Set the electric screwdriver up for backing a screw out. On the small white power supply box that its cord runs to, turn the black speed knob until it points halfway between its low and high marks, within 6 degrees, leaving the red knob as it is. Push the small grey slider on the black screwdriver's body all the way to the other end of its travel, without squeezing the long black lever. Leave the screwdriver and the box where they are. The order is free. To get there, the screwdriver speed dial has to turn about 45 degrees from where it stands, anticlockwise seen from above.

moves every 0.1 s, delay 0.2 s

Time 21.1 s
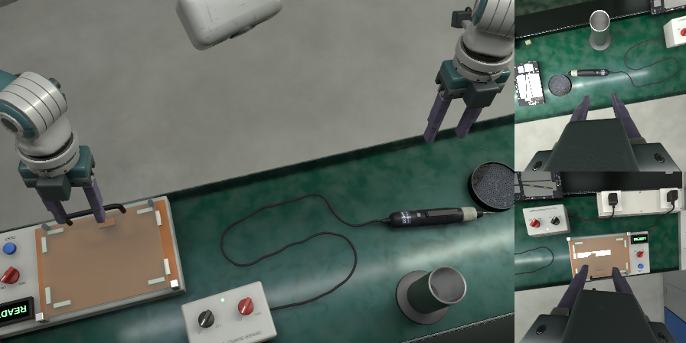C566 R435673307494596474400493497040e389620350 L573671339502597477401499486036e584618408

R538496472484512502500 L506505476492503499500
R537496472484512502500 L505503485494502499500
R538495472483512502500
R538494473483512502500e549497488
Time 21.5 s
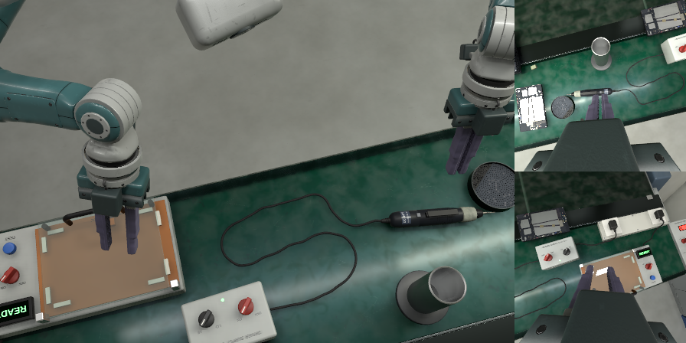C566 R451671295485588455402491516026e405623341 L576674327503593464400500491000e583620404

R537493473483512502500e552488491
R534492474484512501500e551488496
R530492477486510501500e550489500
R524493482489508501500e541492504
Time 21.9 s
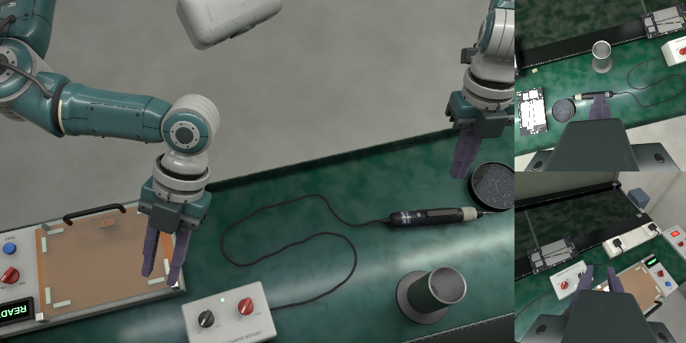C566 R466669284473575439406495535026e426622335 L577674327503593463400500492000e583621404

R517493487491506501500
R510496492
R504499497498501500500
hold
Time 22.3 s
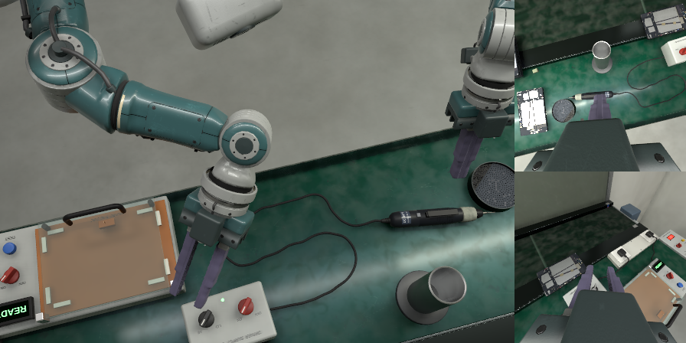C566 R476666278465565432411500545026e443619337 L576674327503593462400500492000e583620404

hold
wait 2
R500501500
R500504500e500504500 L500504500e500502499
R500510500e500510500 L500510500e500508499
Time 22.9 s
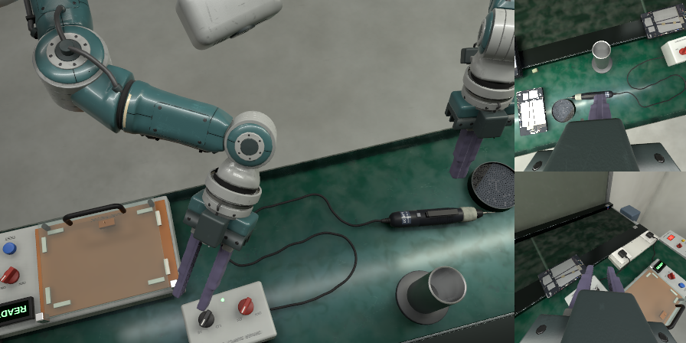C566 R476666277465564432411500546026e445619337 L576674327503593462400500492000e583620404

R500517500e500516500 L500517500e500515499
R500522500e500521500 L500522500e500520500
R500526500e501524500 L500526500e500524500
R500528500e501526500 L500528500e500525500
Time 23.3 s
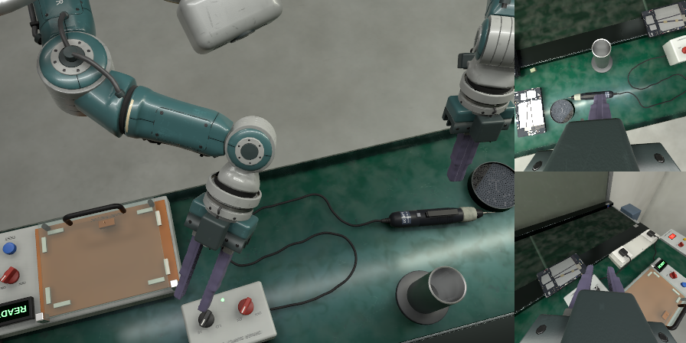C566 R476670277465565432411500546026e445623337 L576678327503593463400500492000e583624404

R500526500e500525500 L499525500e500525500
R500524500e500524500 L500524500e500524500
R500522500e500523500 L500523500e500523500
R500521500e500522500 L500521500e500522500
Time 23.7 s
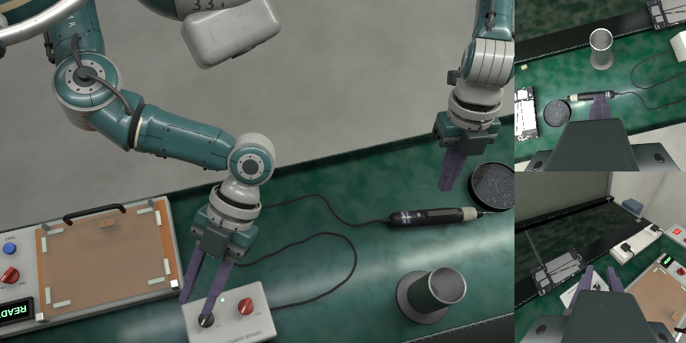C566 R476679277465565432411500546026e445633337 L576688327503593463400500492000e583634404

R500521500e500521500 L500520500e500521500
R500521500e500520500 L500521500e500521500
R500521500e500520500 L500521500e500521500
R500521500e500521500 L500522500e500521500
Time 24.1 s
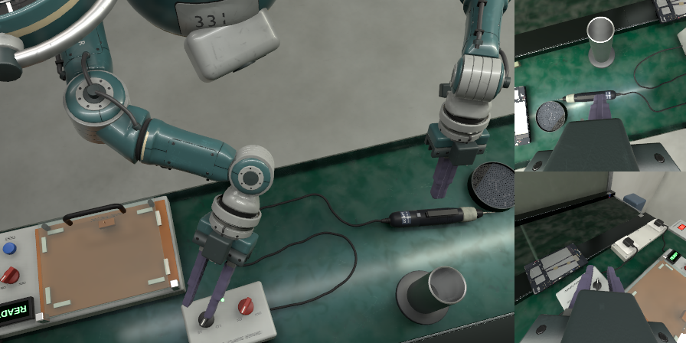C566 R476690277465564432411500546026e445642337 L576698327503593462400500492000e583643404

R500519500e500520500 L500520500e500520500
R500518500e500519500 L500518500e500519500
R500519500e500519500 L500518500e500519500
R500518500e500519500 L500518500e500518500
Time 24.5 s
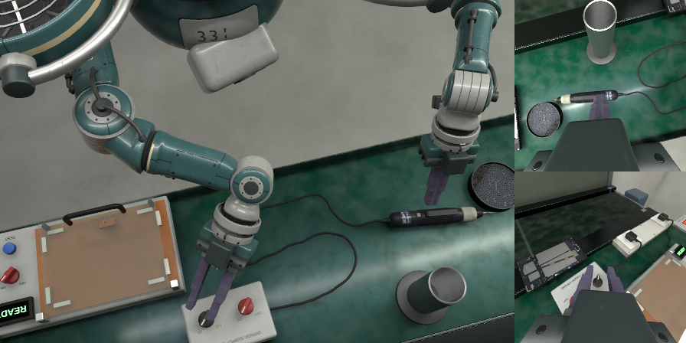C566 R476697277465565432411500546026e445651337 L576706327503593462400500492000e583651404

R500514500e500516500 L500514500e501516500
R500507500e499510499 L500507500e500511499
hold
hold
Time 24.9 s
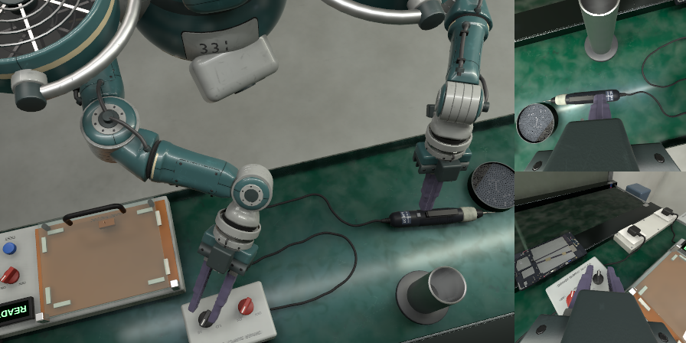C566 R476705277465565432411500546026e445658337 L576713327503593463400500492000e583659404

hold
hold
hold
L499508498
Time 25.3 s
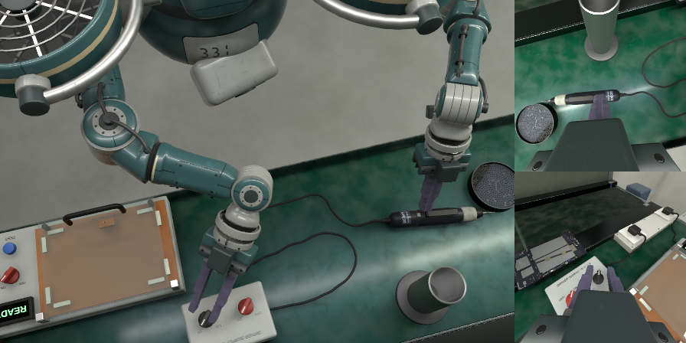C566 R476705277465565432411500546026e445659337 L576714327503593462400500492000e583660404

L499515495
L499518495
L501516496
L501513498
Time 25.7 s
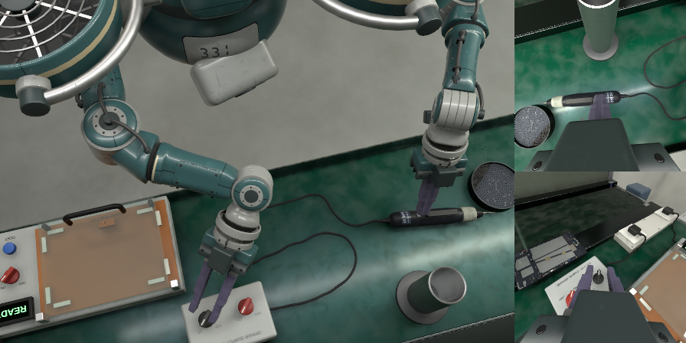C566 R476706277465565432411500546026e445659337 L576718325503593463400500492000e583661403

L500510499
L500507500
L500506500
L499504500
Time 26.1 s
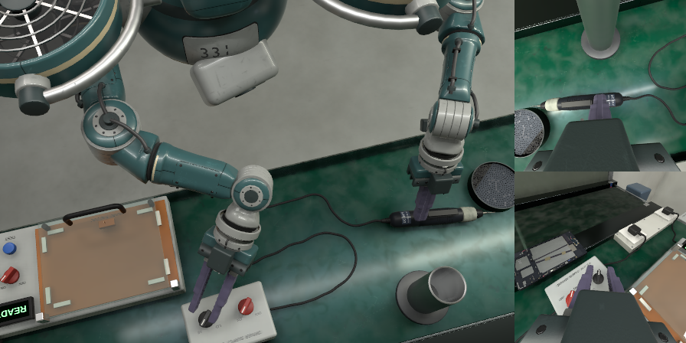C566 R476706277465565432411500546026e445659337 L576723325503593463400500492000e582663402

L497504501
L495504501501501500500
L493504501
L493504501
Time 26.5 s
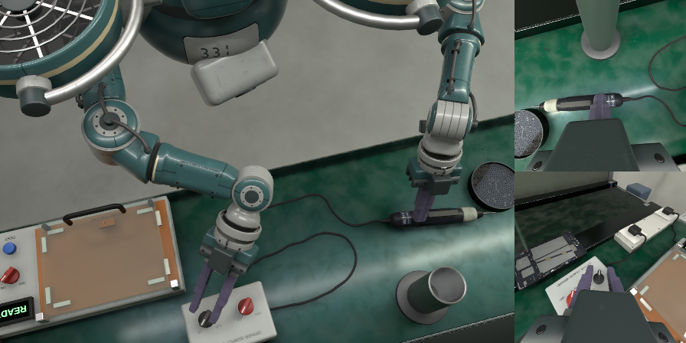C566 R476706277465565432411500546026e445659337 L576723324503592462400500492000e582663402

L494504502
L496502502
L496500502
L496494501
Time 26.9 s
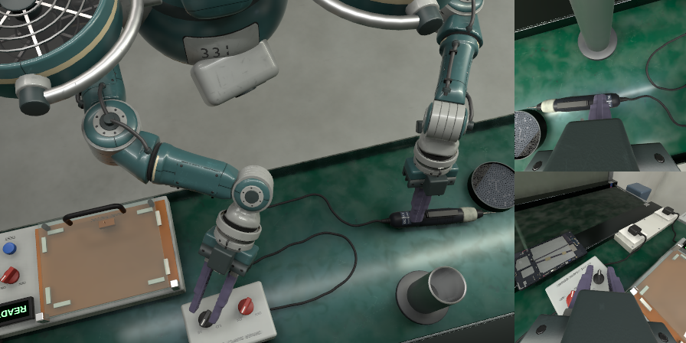C566 R476706277465565432411500546026e445659337 L574723324503593462400501492000e582663401

L498487502
L500477506
L500470511500500500540
L499466515500500500540
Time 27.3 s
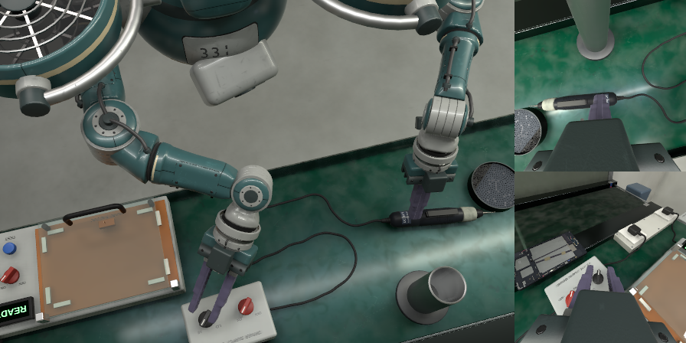C566 R476706277465565432411500546026e445659337 L573720325503593463400500493000e582663402

L499467517500500500540
L499474516501500500540
L499482513501500500540
L499491508500500500540
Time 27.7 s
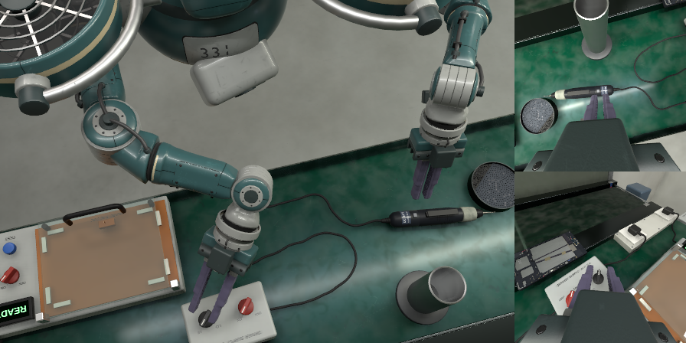C566 R476706277465565432411500546026e445659337 L573706331503593462400500493014e584658407

L500497503500500501540
L500500500500500501540
L500500499500500500535
hold
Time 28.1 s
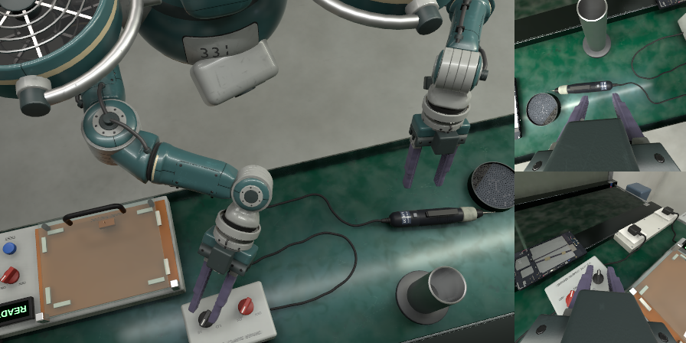C566 R476706277465565432411500546026e445659337 L573703334503593463400500493050e585656410

hold
hold
hold
R500507498500498500500
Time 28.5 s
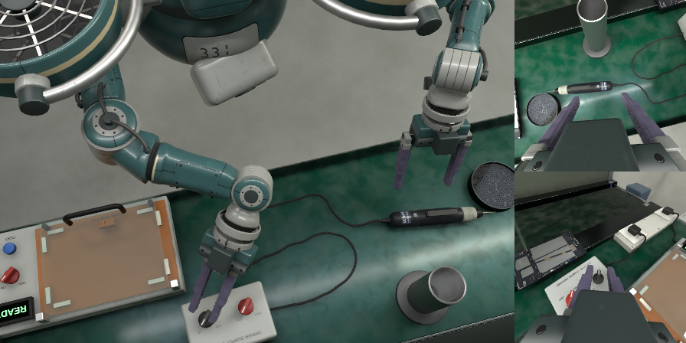C566 R476706277465565432411500546026e445659337 L573703334503593462400500493080e585657409

R499514496500497501500
R498519495
R499518496
R500515498
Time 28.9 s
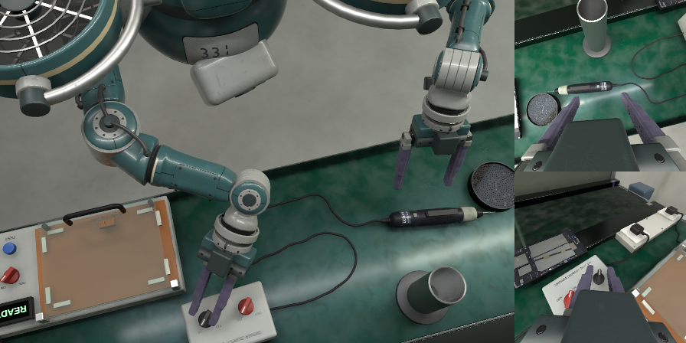C566 R476709276466564431410499543026e445660337 L573703334503593462400500493080e585657409

R500511500499500499481
R500507500
R499504500500500500500
R500502500
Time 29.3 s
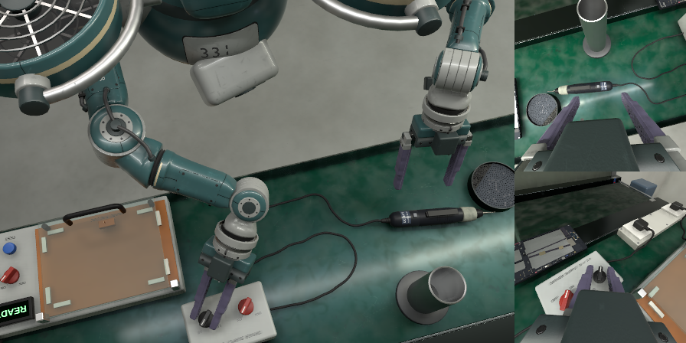C566 R476715275467564431410500543026e446664338 L573703334503593462400500493080e585657409

hold
hold
hold
hold
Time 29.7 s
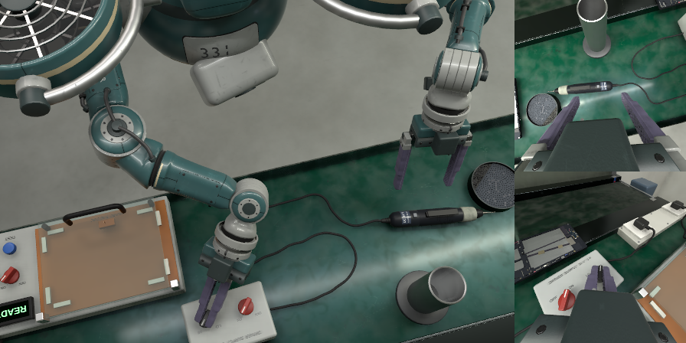C566 R476716275467564431410500543009e446664338 L573703334503593462400500493080e585657409

R500500500500500500497
R500500500500500500504
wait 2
R500500500500495500500
R500500500500490500500
R501500500500485500500
R501500500500482500500
R501500500500481500500
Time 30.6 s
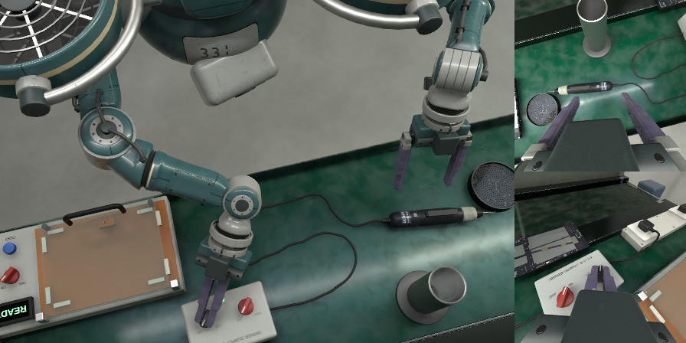C566 R476716275473564428406500535009e442664337 L573703334503593462400500493080e585657409

R501500500500481500500
R501500500501481500500
R501500500501481500500
R501500500500481500500
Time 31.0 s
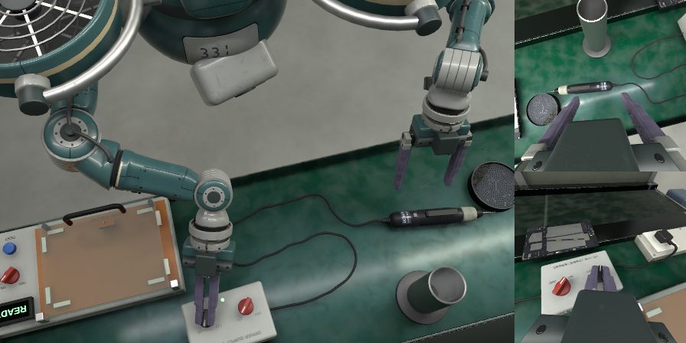C566 R476716275494564423400500507009e430662335 L573703334503593462400500493080e585657409

R501500500500481500500
R501500500500483500500
R501500500500486501500
hold
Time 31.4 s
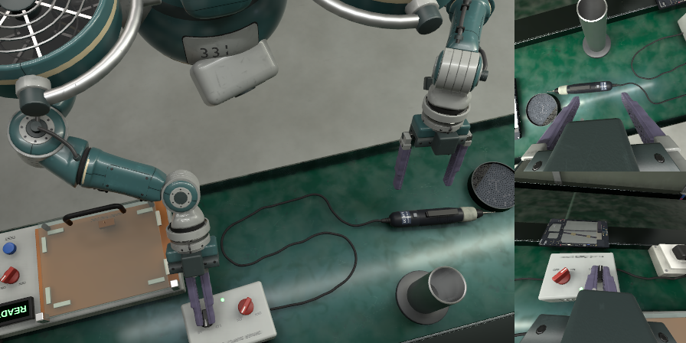C566 R477716275516564425402500480009e418660336 L573703334503593462400500493080e585657409

R500500500500498500500
hold
hold
R500500500500500500511
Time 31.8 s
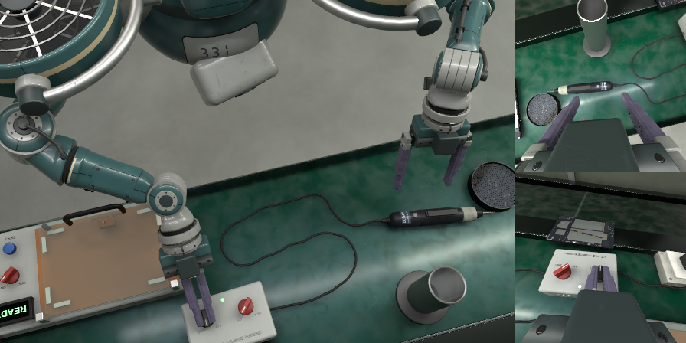C566 R477716275522564426404500471008e414659337 L573703334503593462400500493080e585657409

hold
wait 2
R500499500500500500516
R500493501
R499485503500500500540
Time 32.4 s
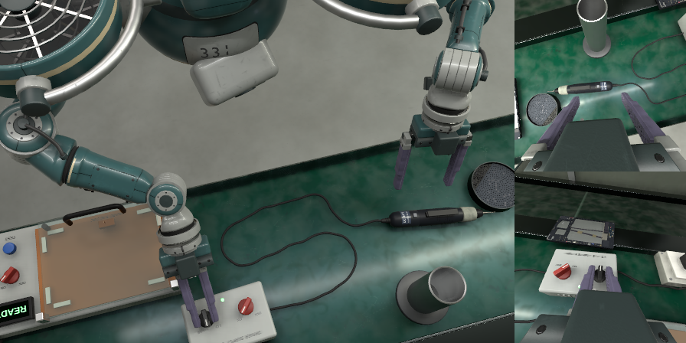C566 R477716275522564426404500471019e414659337 L573703334503593462400500493080e585657409

R497476508500500500540
R496469513500500500536
R495466519
R493467522
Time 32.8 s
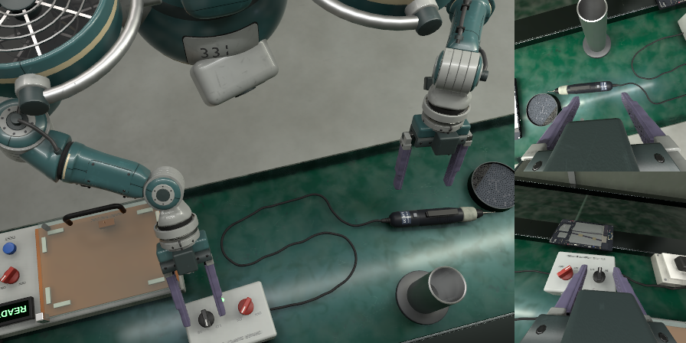C566 R476712276522564426404500471049e412656337 L573703334503593462400500493080e585657409

R493474521
R495482517
R497491510
hold
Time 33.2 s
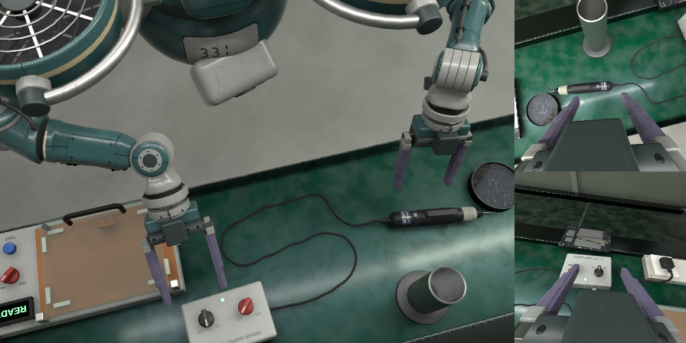C566 R474697285523564426405500470080e406650339 L573703334503593462400500493080e585657409

hold
R500500500
hold
hold
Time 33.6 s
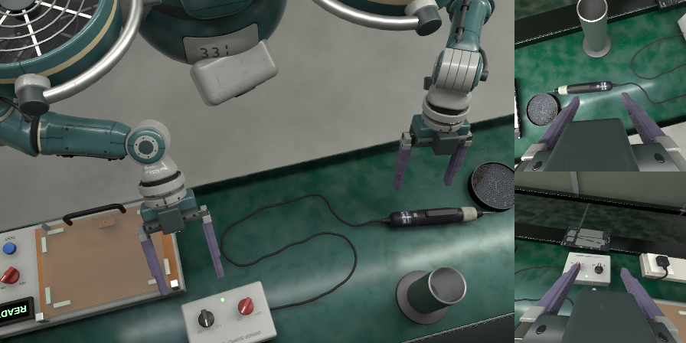C566 R473695288523564426404500470080e405648340 L573703334503593462400500493080e585657409

hold
hold
hold
hold
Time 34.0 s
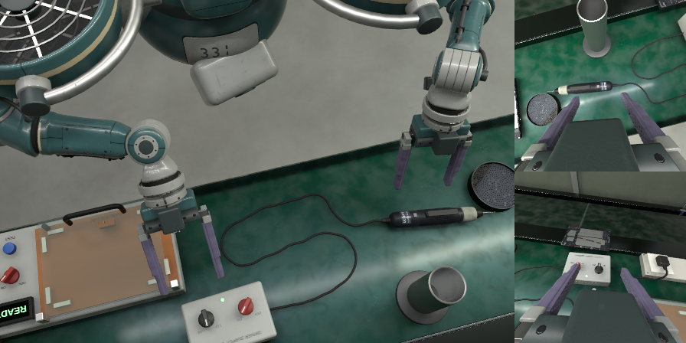C566 R473695288523564426404500470080e405648340 L573703334503593462400500493080e585657409

hold
hold
hold
hold
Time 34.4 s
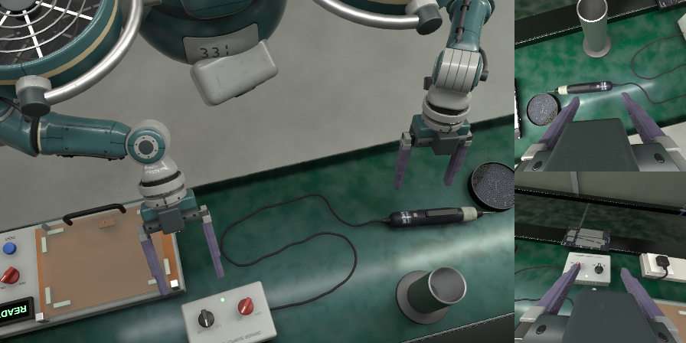C566 R473695288523564426404500470080e405648340 L573703334503593462400500493080e585657409

done
